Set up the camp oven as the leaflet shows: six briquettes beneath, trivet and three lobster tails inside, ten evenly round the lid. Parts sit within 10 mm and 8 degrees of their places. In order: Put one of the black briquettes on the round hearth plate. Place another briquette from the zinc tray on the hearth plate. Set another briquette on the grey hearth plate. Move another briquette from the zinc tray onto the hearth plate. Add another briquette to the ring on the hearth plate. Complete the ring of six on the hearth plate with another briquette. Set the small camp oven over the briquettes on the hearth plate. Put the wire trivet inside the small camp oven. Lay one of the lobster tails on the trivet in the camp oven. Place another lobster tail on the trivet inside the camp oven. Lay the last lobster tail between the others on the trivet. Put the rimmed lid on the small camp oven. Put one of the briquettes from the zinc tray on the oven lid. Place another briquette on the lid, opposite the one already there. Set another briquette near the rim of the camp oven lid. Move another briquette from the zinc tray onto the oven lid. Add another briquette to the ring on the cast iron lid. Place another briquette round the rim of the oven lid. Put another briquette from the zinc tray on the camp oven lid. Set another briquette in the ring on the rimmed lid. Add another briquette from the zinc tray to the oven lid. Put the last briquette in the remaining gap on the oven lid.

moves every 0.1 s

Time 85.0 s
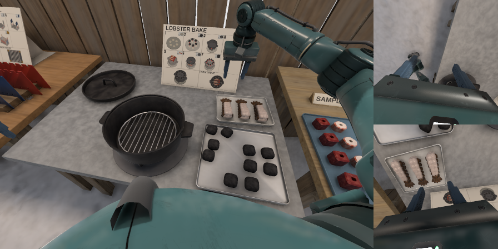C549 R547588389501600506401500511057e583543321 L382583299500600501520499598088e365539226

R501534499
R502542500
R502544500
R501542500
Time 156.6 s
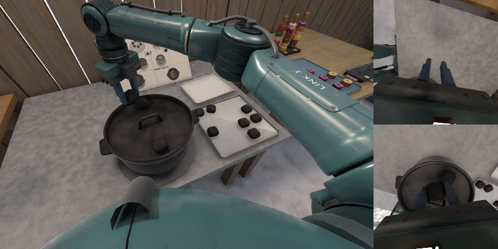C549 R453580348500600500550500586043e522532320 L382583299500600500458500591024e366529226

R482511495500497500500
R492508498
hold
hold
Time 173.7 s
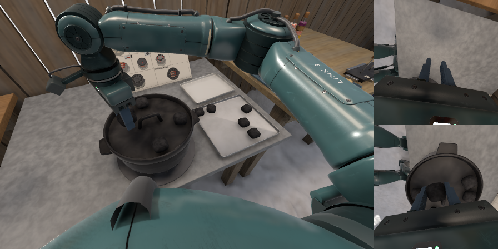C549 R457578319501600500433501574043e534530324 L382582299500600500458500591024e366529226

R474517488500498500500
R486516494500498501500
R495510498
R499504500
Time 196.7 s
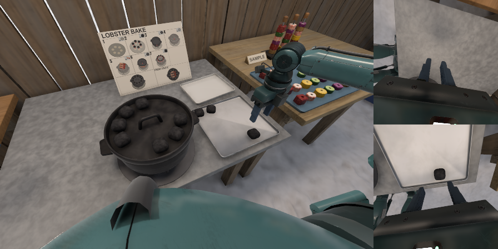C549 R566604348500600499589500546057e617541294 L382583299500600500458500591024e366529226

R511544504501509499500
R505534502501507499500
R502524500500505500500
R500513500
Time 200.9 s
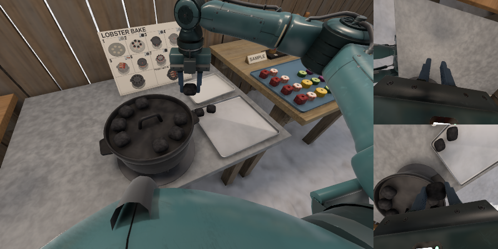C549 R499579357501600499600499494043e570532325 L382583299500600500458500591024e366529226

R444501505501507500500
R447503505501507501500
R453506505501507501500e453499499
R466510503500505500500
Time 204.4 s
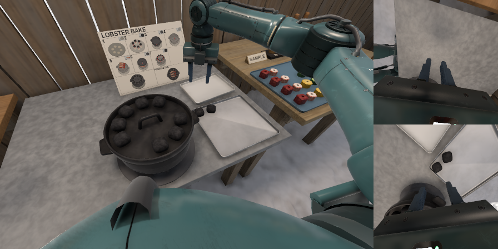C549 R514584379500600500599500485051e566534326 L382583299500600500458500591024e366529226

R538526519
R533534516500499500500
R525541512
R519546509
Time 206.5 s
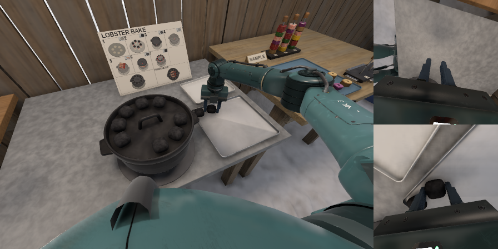C549 R529630385500600500599501487048e568556324 L382583299500600500458500591024e366529226

hold
R501499500500500500485
hold
hold
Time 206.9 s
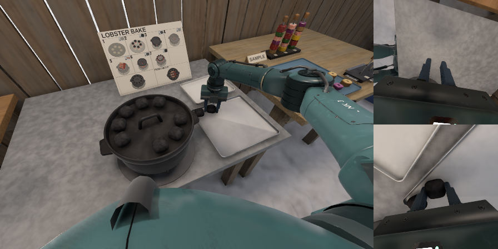C549 R529629385500600500599500487043e568556324 L382583299500600500458500591024e366529226

hold
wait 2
R500490500
R499478500
R498464498
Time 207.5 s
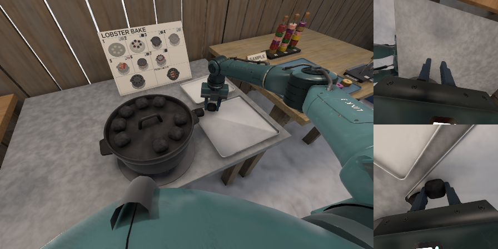C549 R529625385500600501599501487043e570554324 L382583299500600500458500591024e366529226

R497455496e511476502
R495449493499501500500
R491448490499501500500
R487448485
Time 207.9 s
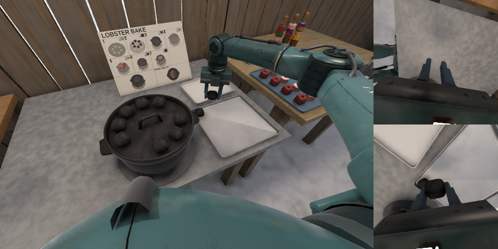C549 R527605382499600500599501486043e574544324 L382583299500600500458500591024e366529226

R484451481
R480455476500501500500
R476460471e500479500
R473468466
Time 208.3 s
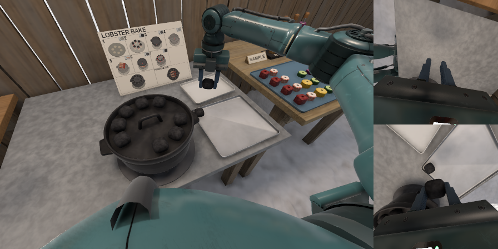C549 R518585373499600501599501485043e576535324 L382583299500600500458500591024e366529226

R470473463499501500500
R467481461
R466487460
R464492457500501500500
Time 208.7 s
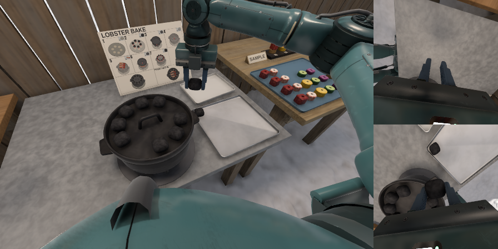C549 R505576356500600500599500484043e572531324 L382583299500600500458500591024e366529226

R465496457
R465499457e477495504
R464500458e476493503
R464500457499501500500e471497503
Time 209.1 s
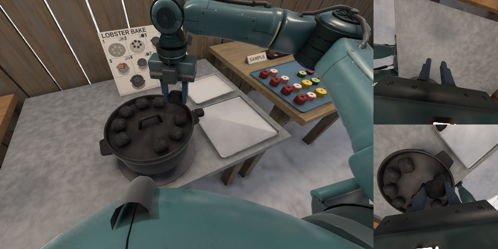C549 R489575338500600501599500483043e563529326 L382583299500600500458500591024e366529226

R465500458e469498502
R465501458
R465504458500501501500
R467510460
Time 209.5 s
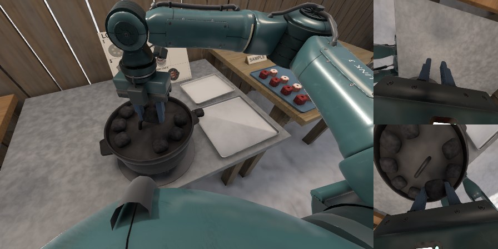C549 R474576320500600500598500482043e549529326 L382583299500600500458500591024e366529226

R472514466
R481517477
R490517488
R497511496
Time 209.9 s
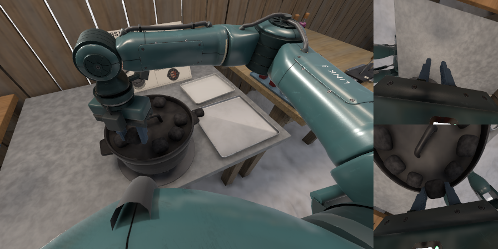C549 R466582310500600500598500482043e539532325 L382583299500600500458500591024e366529226

hold
hold
hold
R500507500
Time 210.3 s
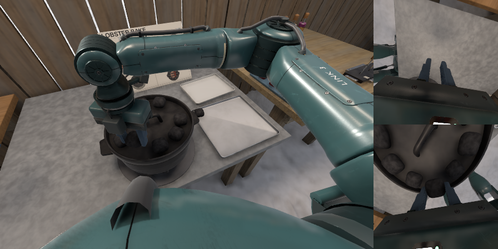C549 R466584309499600500598501482043e539532325 L382583299500600500458500591024e366529226

R500515500
R501521499
R501521499
R500517500e500505500
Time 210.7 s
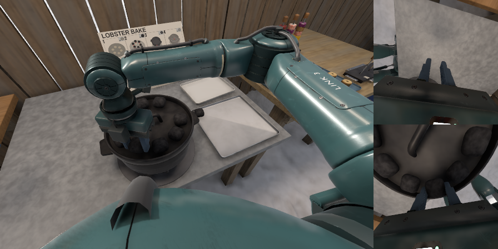C549 R466592309500600500598500482043e539537326 L382583299500600500458500591024e366529226

R500512501
R500506500
R500504500500500500510
R500504500500500500508
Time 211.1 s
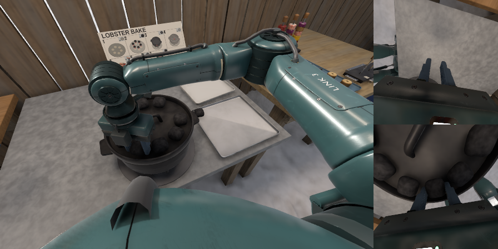C549 R466594309499600501598501482043e539537326 L382583299500600500458500591024e366529226

hold
hold
hold
hold
R500490500
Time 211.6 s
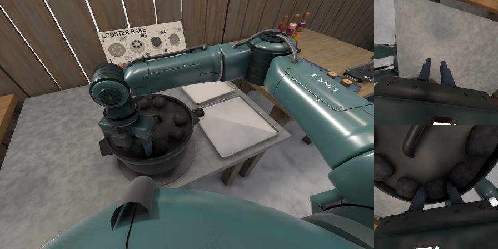C549 R466595309499600500598501482051e539537326 L382583299500600500458500591024e366529226

R501479501500501500500
R505468507500505500500
R510464515500510500500
R518472527500514499500
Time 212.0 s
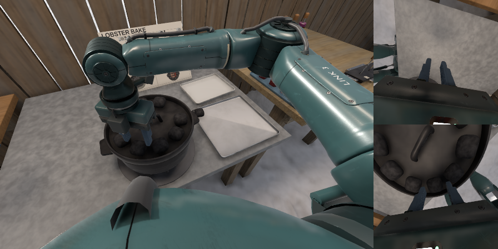C549 R468583312499600500597501475051e542532326 L382583299500600500458500591024e366529226

R526482537500515499500
R530491543500516500500
R531496545500516500500
R531499545500516500500e530497499
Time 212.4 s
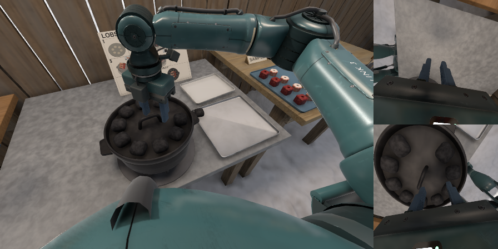C549 R480578329500600500588500453051e555530327 L382583299500600500458500591024e366529226

R530500544500516500500e524499499
R530500545500516500500e523500498
R531502545500516500500
R530505544501516499500
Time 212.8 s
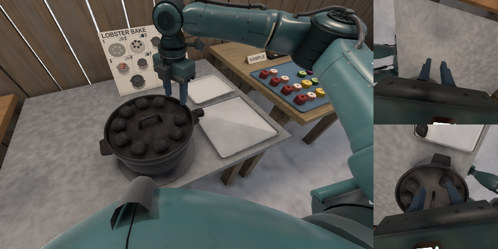C549 R493578348499600500575500434051e565530326 L382583299500600500458500591024e366529226

R530509544501517499500
R529515542500516500500
R528521540500516500500
R525528536501516500500
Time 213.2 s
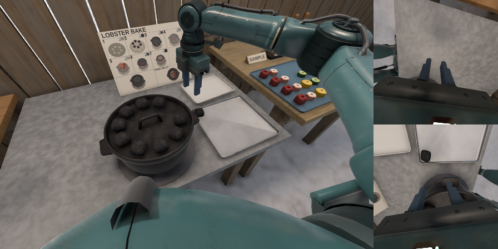C549 R505584366500600499557500418051e568534326 L382583299500600500458500591024e366529226

R522535532501516500500
R517542526501516500500
R513547520501516500500e495518501
R508547513500515500500
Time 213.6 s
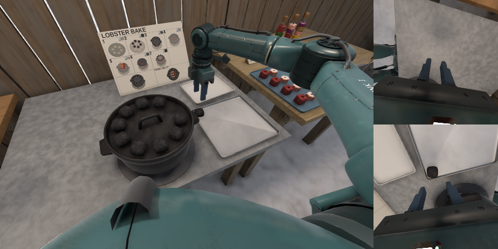C549 R513599377500600500538500407051e568541326 L382583299500600500458500591024e366529226

R505543507500513500500
R503535503501510500500
R501524501501507500500
R500512500500504500500
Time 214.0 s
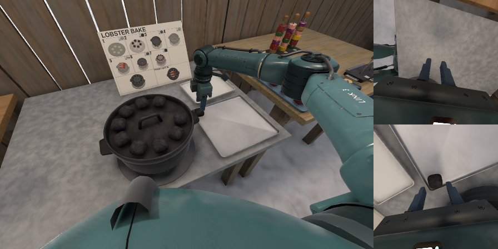C549 R515616380500600500520500402051e566548325 L382583299500600500458500591024e366529226

hold
hold
hold
R500503501500500500475
R500506501500500500460
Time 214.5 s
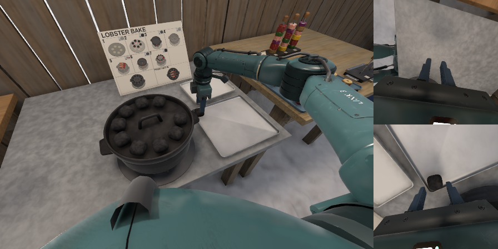C549 R515617380500600500519500402050e565549325 L382583299500600500458500591024e366529226

R500508501500500500460
R500507500501500500467
R500506500
R500505500500500500500
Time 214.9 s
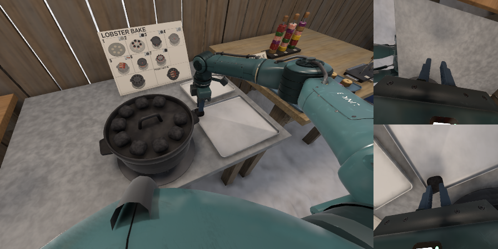C549 R515620380500600501519501402018e565550325 L382583299500600500458500591024e366529226

R500505500
R499506500
R500506500
R500505500
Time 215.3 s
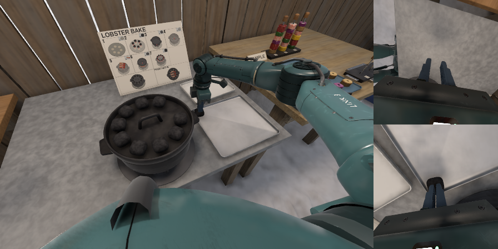C549 R515623380500600500519500402005e564552325 L382583299500600500458500591024e366529226

hold
hold
R503503500
R507503501
R509503502
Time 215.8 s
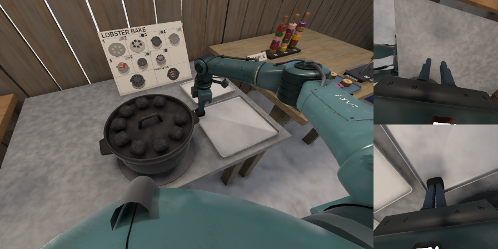C549 R517623381500600501519501402005e565552325 L382583299500600500458500591024e366529226

R509503501
R509503501
R509503501
R506500501
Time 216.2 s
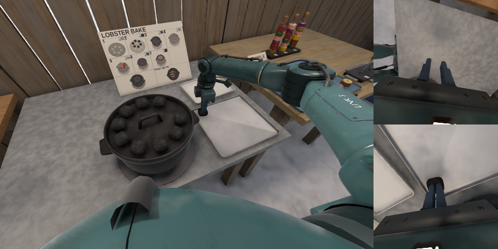C549 R520623381500600501519501402005e567552325 L382583299500600500458500591024e366529226

R503497500500498499506
R500495500500490500500
R500495500500481500514e500494501
R500495500500474500500
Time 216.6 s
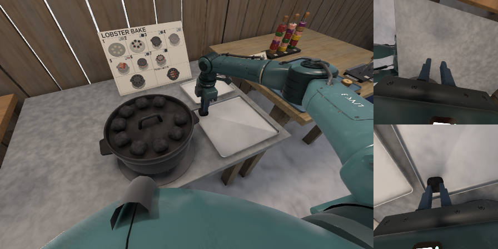C549 R520621381500600500537500407019e567551325 L382583299500600500458500591024e366529226

R500495500500470500508
R500495500500468500500
R500495500500467500509
R500495500500467500500
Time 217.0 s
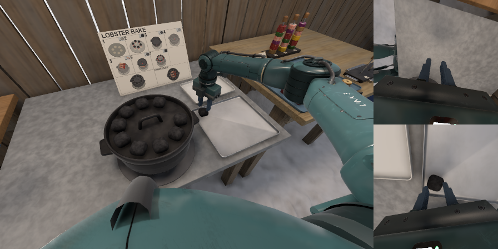C549 R520619381500600501575501434036e568550325 L382583299500600500458500591024e366529226

R500495500499467500509
R500495500499467500500e499495501
R500495500500467500508e501493501
R500496500500467500500
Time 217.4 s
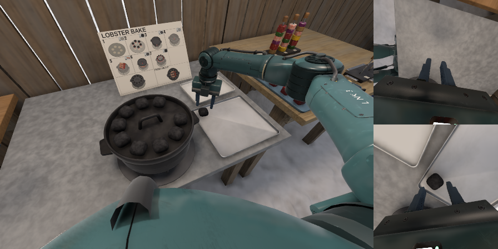C549 R520617381500600500596500471052e568548325 L382583299500600500458500591024e366529226

R500496500500469500506
R500496500500472500500
R500496500500476500500
R500498500500485500500
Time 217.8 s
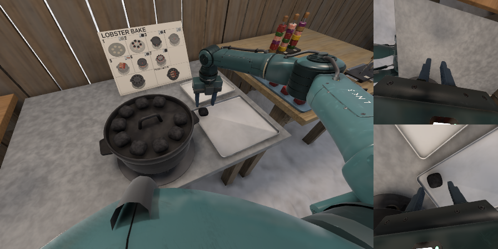C549 R520615381500600500599500515058e569548325 L382583299500600500458500591024e366529226

hold
R500500500
hold
R499502500
R499510502
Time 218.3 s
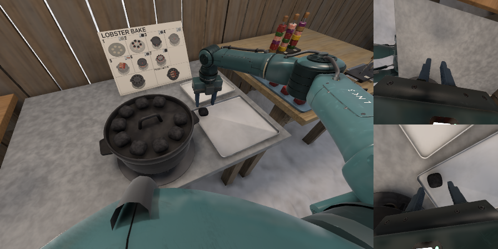C549 R520616381500600500599500517058e569548325 L382583299500600500458500591024e366529226

R499519503
R499524503
R499524501
R499521500
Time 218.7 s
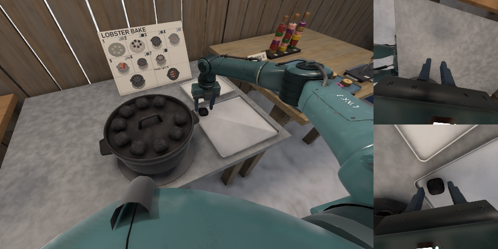C549 R519625382500600500599500517058e565552325 L382583299500600500458500591024e366529226

R500517500
R500510500
R500503500
hold
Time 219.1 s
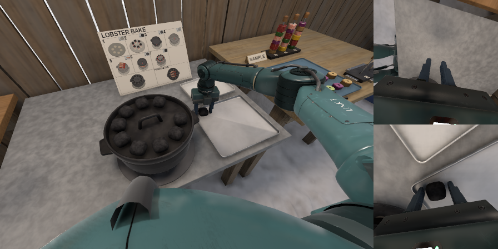C549 R519629382500600500599500517058e564555324 L382583299500600500458500591024e366529226

R500500500500500500475
hold
hold
hold
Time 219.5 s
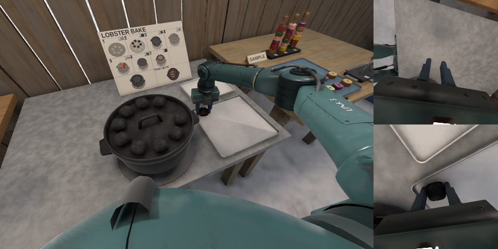C549 R519629382500600500599500517043e564555324 L382583299500600500458500591024e366529226

hold
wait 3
R500490500e503490501
R500479500500502500500
R499466500500507500500
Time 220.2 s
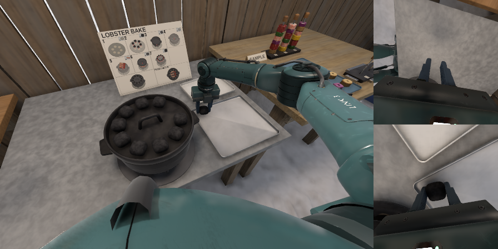C549 R519625382500600501599500516043e565552325 L382583299500600500458500591024e366529226

R499458498499513500500
R498452497499517500500
R496451496500519500500
R493451494500519500500
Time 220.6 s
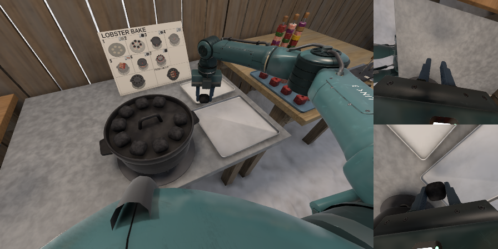C549 R518606381500600500600500493043e569543325 L382583299500600500458500591024e366529226

R491451491500518500500e503475501
R487454487500518500500e499475501
R483457483500519500500
R476467476499519500500
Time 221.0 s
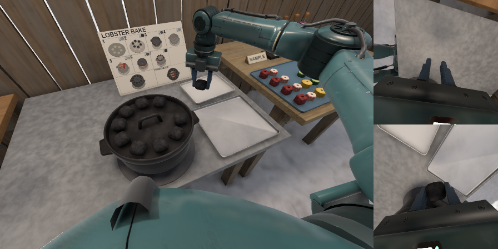C549 R513586375499600501594501466043e569533325 L382583299500600500458500591024e366529226

R471476471500518500500
R466488467500518500500
R465497466500518500500
R467503466499518500500e485497502
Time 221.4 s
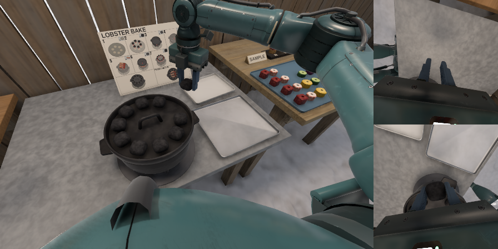C549 R499580362500600501582501443043e565531326 L382583299500600500458500591024e366529226

R470506469500517500500
R478508478500513500500
R486510486500509500500
R493507494
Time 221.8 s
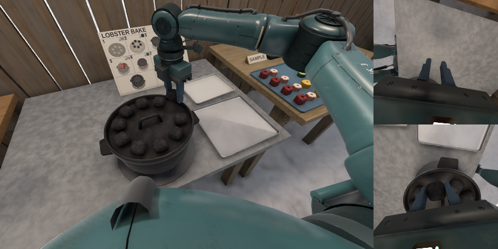C549 R489583352500600500569500428043e560531327 L382583299500600500458500591024e366529226

hold
R500500500
hold
R501501500
R502508500
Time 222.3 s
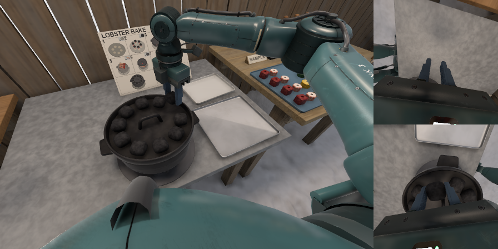C549 R489584352500600501569500427043e560532327 L382583299500600500458500591024e366529226

R502515500
R502519500
R501520500
R500517500
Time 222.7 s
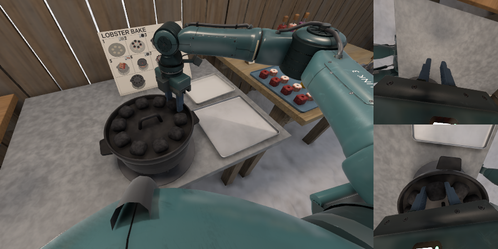C549 R489592352500600501569500427043e560535327 L382583299500600500458500591024e366529226

R500512500
R500506500
R500503500500500501510
R500501500500500500508
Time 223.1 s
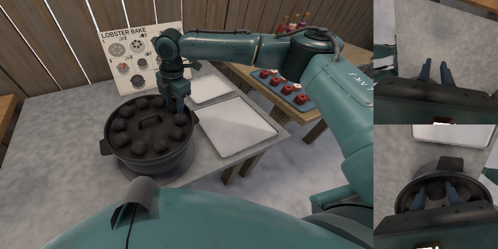C549 R489595352500600501569501427050e560537327 L382583299500600500458500591024e366529226

hold
R500500500500500500500
hold
hold
